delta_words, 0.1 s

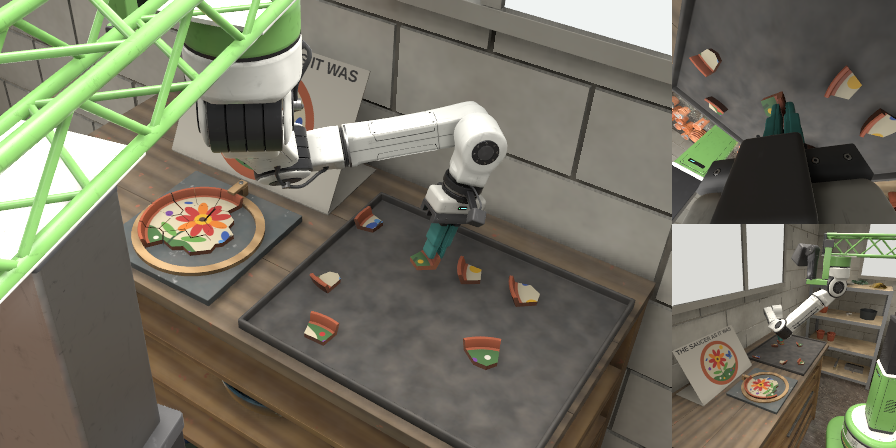R 183 1020 1179, -27 96 -10, 89 29 34, 7. Base. Camera 1970, 0 63 77, 100 -1 0

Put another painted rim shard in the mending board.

R left 54 up 4 away 38 cw 18 close 7 B500500500
